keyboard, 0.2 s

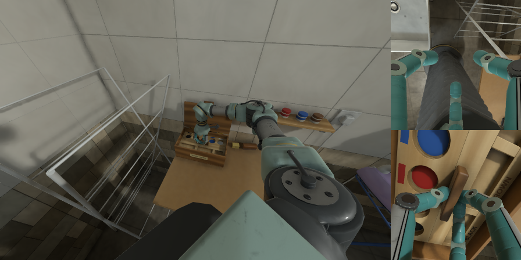R 45 617 567, 5 100 -3, -42 0 -91, 6, tips 0 -17 146, 6 5 147, -3 7 141. L -424 203 -26, -16 97 20, -29 -24 93, 55, tips 0 35 147, 30 -18 147, -31 -18 147. Base. Head -38 42. Camera 718, 0 67 74, 100 0 0

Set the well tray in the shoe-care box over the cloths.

R> d1 f2 z11 index 0 1 1
